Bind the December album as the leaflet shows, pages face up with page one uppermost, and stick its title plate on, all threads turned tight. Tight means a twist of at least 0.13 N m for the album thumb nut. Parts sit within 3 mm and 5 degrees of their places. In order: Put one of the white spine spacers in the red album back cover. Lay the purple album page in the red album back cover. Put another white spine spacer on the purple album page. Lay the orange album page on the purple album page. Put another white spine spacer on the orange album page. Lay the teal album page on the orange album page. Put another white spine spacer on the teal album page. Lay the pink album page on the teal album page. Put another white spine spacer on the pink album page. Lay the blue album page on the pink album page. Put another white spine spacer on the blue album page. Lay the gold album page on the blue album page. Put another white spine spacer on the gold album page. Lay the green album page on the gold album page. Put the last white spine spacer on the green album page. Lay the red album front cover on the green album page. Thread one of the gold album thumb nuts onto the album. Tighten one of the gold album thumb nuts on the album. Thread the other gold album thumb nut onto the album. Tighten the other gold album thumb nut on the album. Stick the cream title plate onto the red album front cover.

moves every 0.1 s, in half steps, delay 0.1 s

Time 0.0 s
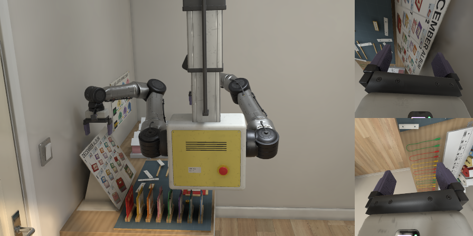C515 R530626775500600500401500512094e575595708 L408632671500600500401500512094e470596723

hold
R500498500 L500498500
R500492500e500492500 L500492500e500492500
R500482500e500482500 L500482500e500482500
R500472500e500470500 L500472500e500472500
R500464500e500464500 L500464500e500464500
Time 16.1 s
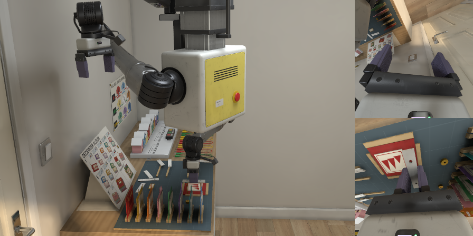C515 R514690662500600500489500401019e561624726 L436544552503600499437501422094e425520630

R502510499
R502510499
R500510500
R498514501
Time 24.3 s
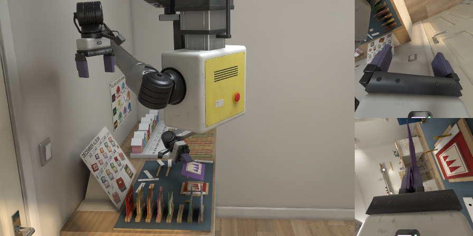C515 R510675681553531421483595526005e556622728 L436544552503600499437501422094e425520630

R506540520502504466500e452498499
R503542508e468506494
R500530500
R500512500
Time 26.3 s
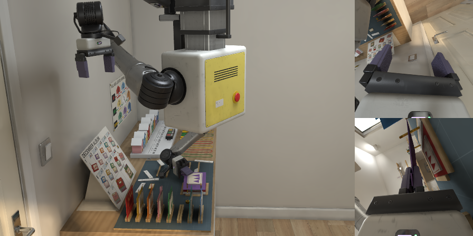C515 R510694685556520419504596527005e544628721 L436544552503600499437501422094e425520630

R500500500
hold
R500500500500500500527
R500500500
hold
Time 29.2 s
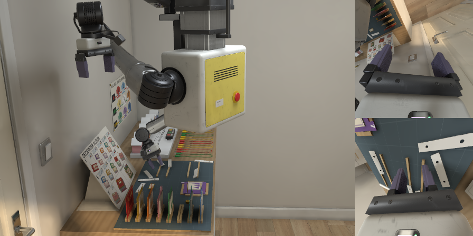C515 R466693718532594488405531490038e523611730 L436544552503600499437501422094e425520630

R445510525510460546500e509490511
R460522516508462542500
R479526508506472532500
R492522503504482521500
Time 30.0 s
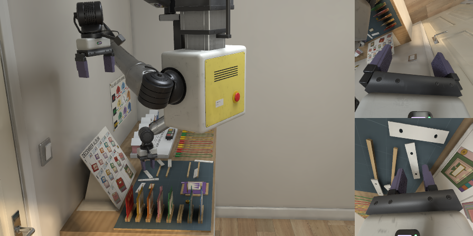C515 R457697722500600500407500462038e528611731 L436544552503600499437501422094e425520630

R500520500500500500492
R498538501
R500544500
R500534500
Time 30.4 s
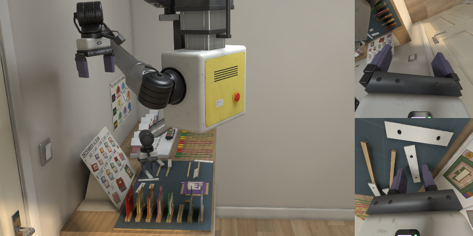C515 R457703722500600500407500462030e526614728 L436544551503600499437501422094e425520630

R500522500
R500510500
hold
hold
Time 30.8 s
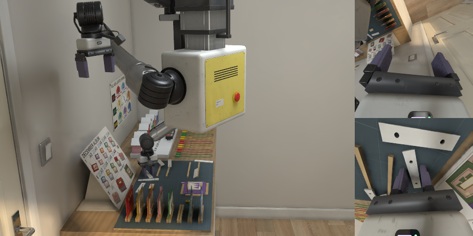C515 R457706722500600500407500462030e525616727 L436544552503600499437501422094e425520630

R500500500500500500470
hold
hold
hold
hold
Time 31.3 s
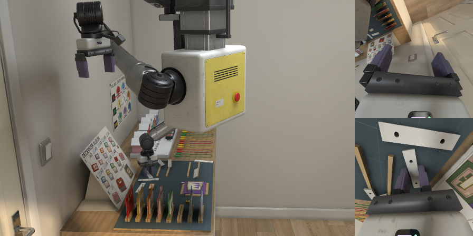C515 R457706722500600500407500462020e525616727 L436544552503600499437501422094e425520630

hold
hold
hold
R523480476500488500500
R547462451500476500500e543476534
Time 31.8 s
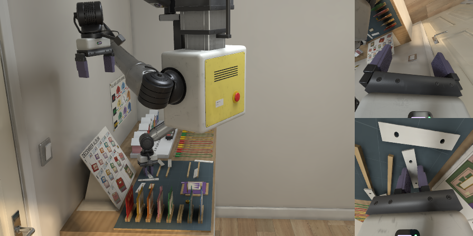C515 R458705720500600500408500460019e527615728 L436544551503600499437501422094e425520630

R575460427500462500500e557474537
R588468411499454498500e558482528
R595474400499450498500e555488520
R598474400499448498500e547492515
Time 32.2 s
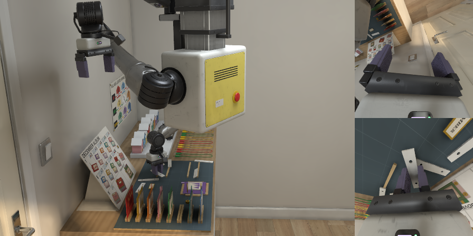C515 R475698703500600500424500434020e538611734 L436544551503600499437501422094e425520630

R598474400499448498500e541496509
R600474399499448498500e534500505
R597474399500448500500e526506500
R595474400500450500500e518512495
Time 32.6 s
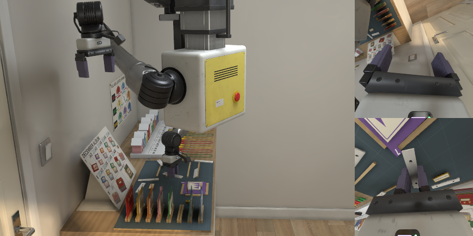C515 R494692683500600500454500411019e546611736 L436544552503600499437501422094e425520630

R593480404499450498500e511518488
R587488410499454498500e504524483
R567500430500464500500
R544508453500476500500
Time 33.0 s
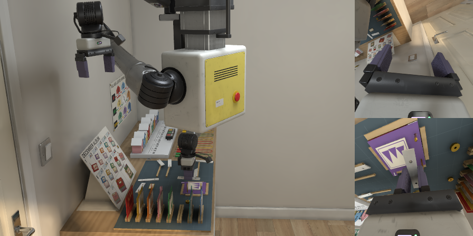C515 R512689665500600500484500401019e548615733 L436544551503600499437501422094e425520630

R520508480
R506504494
hold
hold
R498504501
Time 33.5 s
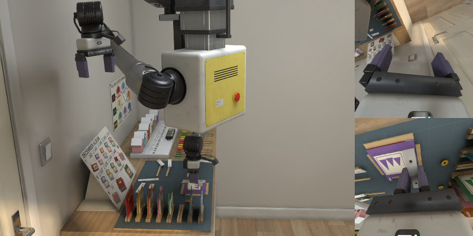C515 R514690662500600500488500401019e548617732 L436544552503600499437501422094e425520630

R498508501
R498510501498498501500
R500510500
R500510500500500500500
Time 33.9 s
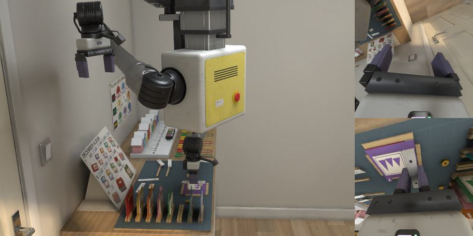C515 R514692662500600499489499401019e548617731 L436544551503600499437501422094e425520630

R500512500
R500526500
R500542500
R502552499e496518486
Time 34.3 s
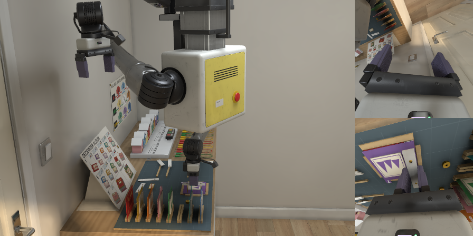C515 R514696662500600500489500401019e548619730 L436544552503600499437501422094e425520630

R500548500e494516487
R500530500e496510490
Re500504496
hold
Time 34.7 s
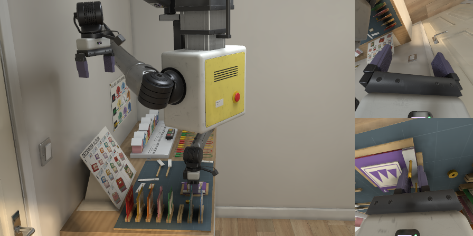C515 R514704662500600500489500401019e547622728 L436544551503600499437501422094e425520630

hold
R500500500500500500510
R500500500500500500506
hold
R500500500
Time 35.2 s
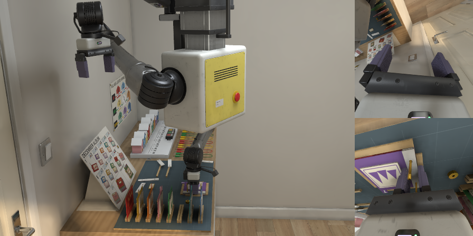C515 R514704662500600500489500401029e547622728 L436544552503600499437501422094e425520630

R500486500
R500460500
R491434496496506498500
R477420491490518492500e488474519
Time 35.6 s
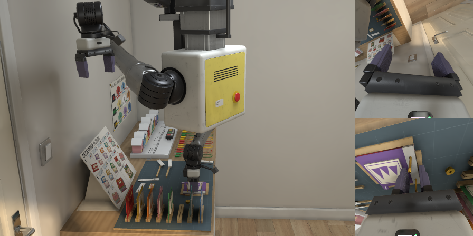C515 R514697662500600499488499401025e548619730 L436544552503600499437501422094e425520630

R462430484484532486505e477480512
R450456477478544481500e473492503
R445476473474550478500e475504494
R441482471473554479500e480508491
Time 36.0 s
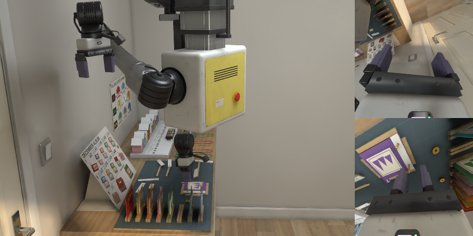C515 R505686658510598483460488409030e543617731 L436544551503600499437501422094e425520630

R441480471473554479500
R440480472473552479500
R440480472473552479500
R438480473473552479500
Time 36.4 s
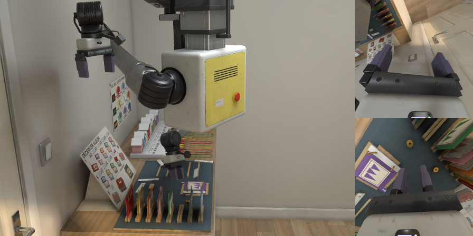C515 R492682652513591460427482434030e540620728 L436544551503600499437501422094e425520630

R440480472472552478500
R437480471473552479500
R438480473473552479500
R436480474473552479500e490518480
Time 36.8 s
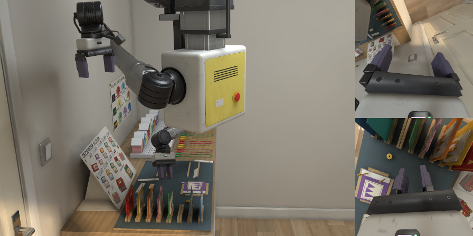C515 R479678646508579439406486469030e538624724 L436544552503600499437501422094e425520630

R442484475473550479500
R451494474476548480500
R469508477480540484500
R484514482486528490500
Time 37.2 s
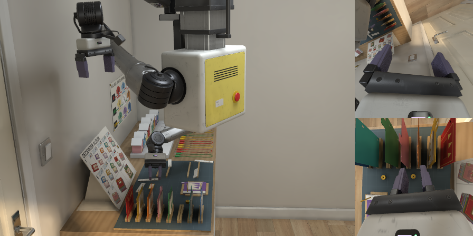C515 R469677641495567426400497504030e538629719 L436544551503600499437501422094e425520630

R495512489492516495500
R498506497496508498500
hold
hold
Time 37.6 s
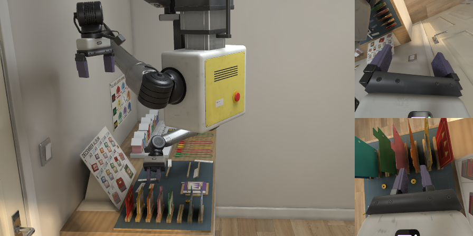C515 R468678640491564424401500512030e540631718 L436544552503600499437501422094e425520630

hold
R500512486
R498524471500500500492
R497534457
R497536457
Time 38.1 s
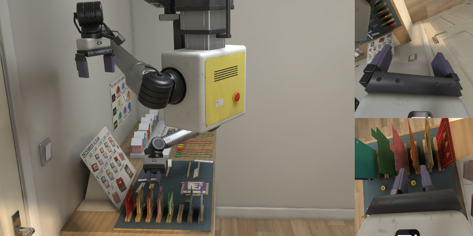C515 R468681636491564424401500512030e538633714 L436544551503600499437501422094e425520630

R497532462
R496524472501500502500
R498514485
hold
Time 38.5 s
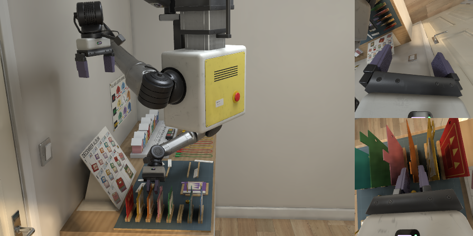C515 R467687629491564424401500511022e536637709 L436544551503600499437501422094e425520630

hold
R501498502500500500478
hold
hold
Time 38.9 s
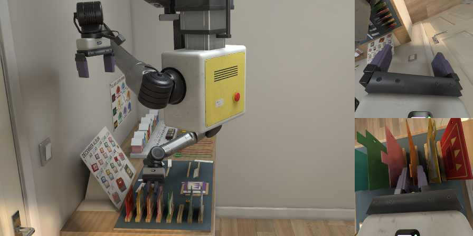C515 R467688629491564424401500511009e536637709 L436544552503600499437501422094e425520630

R500500500
hold
hold
R502474511
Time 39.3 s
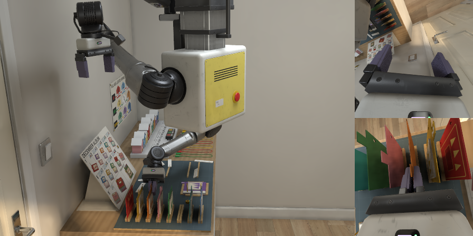C515 R467687629491564424401499511005e536637709 L436544552503600499437501422094e425520630

R504448528
R507434564500500500500e517460558
R510434595
R513434615499500498500
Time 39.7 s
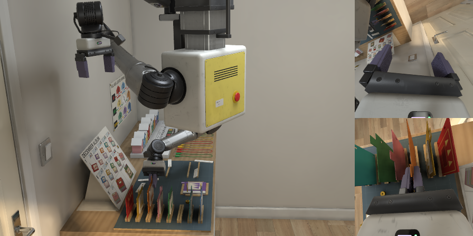C515 R468677637491564424401499511005e540629719 L436544551503600499437501422094e425520630

R519440616500500493500
R534460602500502474500
R547482586501506452500
R557502564500508441500
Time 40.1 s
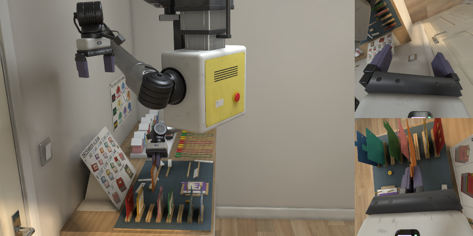C515 R474667660498565424401511513005e547619730 L436544552503600499437501422094e425520630

R558514544502508435500
R559520534502508435500
R558518532502508435500
R559518534502508435500
